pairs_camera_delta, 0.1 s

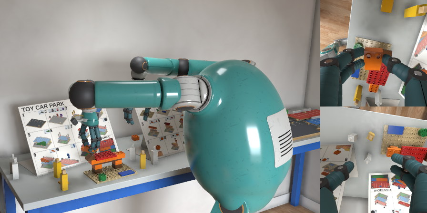R -97 54 1768, -3 97 25, -73 15 -66, 65, tips 0 -44 145, 12 39 147, -12 38 147. L -284 158 1648, -4 97 25, -70 -20 69, 28, tips 0 22 146, 12 -23 147, -12 -23 147. Base. Camera 714, 3 -97 -25

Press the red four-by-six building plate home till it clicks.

R: position x=+43 y=-7 z=+34 rotation rx=+0.0 ry=-2.2 rz=-1.3 grip=-8 thumb thumb_x=+0 thumb_y=+5 thumb_z=+0 index index_x=+0 index_y=-7 index_z=+0 middle middle_x=+0 middle_y=-7 middle_z=+0 | L: position x=+28 y=-1 z=+41 rotation rx=-0.1 ry=+4.4 rz=+1.1 grip=-15 thumb thumb_x=+0 thumb_y=-6 thumb_z=-2 index index_x=+0 index_y=+4 index_z=-1 middle middle_x=+0 middle_y=+5 middle_z=-1 | base forward=+0 left=+0 turn_left=+0.0
